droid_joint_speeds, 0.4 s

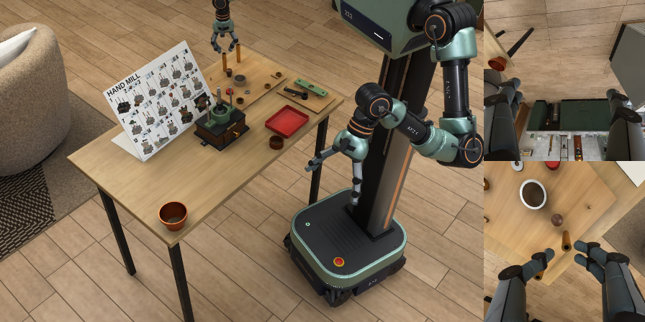R joints -22 63 55 81 -57 -9, 233 -705 131, 0 1 -100, 88 -48 -1, 29, tips 0 -24 145, 12 22 146, -12 23 146. L joints 7 36 132 31 -108 -58, 469 332 411, 44 8 -89, -18 98 0, 126, tips 0 75 145, 12 -74 147, -12 -74 147. Torso joints 920. Base. Camera 1069 952 1382, -33 -60 -73, -87 50 -2

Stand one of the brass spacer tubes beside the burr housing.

[0.17, -0.13, -0.13, -0.16, -0.03, 0.18, 0.76, 0.000, 0.000, 0.000, 0.000, 0.000, 0.000, 0.000, 0.000, 0.000, 0.00, 0.00, 0.00, 0.00, 0.00, 0.00, 0.00, 0.000, 0.000, 0.000, 0.000, 0.000, 0.000, 0.000, 0.000, 0.000, 0.000, 0.000, 0.000, 0.000]
